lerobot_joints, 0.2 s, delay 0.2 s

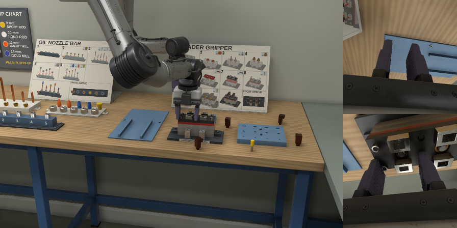R joints 30 24 -80 98 35 -81 -16, 327 -63 88, -1 0 -100, 100 -1 -1, 55. L joints -14 17 -29 119 8 -98 33, 254 153 124, 0 0 -100, -1 -100 0, 26. Torso joints 603. Base. Camera 501 -1310 573, -17 92 -36, 98 18 0
{"right_j1.pos": 30.2, "right_j2.pos": 24.3, "right_j3.pos": -80.5, "right_j4.pos": 97.9, "right_j5.pos": 34.6, "right_j6.pos": -81.3, "right_j7.pos": -16.2, "right_grip.pos": 59, "left_j1.pos": -13.8, "left_j2.pos": 17.3, "left_j3.pos": -28.8, "left_j4.pos": 118.7, "left_j5.pos": 7.9, "left_j6.pos": -97.8, "left_j7.pos": 32.8, "left_grip.pos": 28, "t1.pos": 603.4, "forward.pos": 0.0, "left.pos": 0.0, "turn_left.pos": 0.0}

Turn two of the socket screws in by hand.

{"right_j1.pos": 30.8, "right_j2.pos": 17.0, "right_j3.pos": -80.7, "right_j4.pos": 93.0, "right_j5.pos": 33.4, "right_j6.pos": -82.8, "right_j7.pos": -14.6, "right_grip.pos": 57, "left_j1.pos": -13.6, "left_j2.pos": 17.4, "left_j3.pos": -28.7, "left_j4.pos": 118.6, "left_j5.pos": 8.0, "left_j6.pos": -97.9, "left_j7.pos": 32.7, "left_grip.pos": 28, "t1.pos": 603.3, "forward.pos": 0.0, "left.pos": -0.1, "turn_left.pos": 0.0}
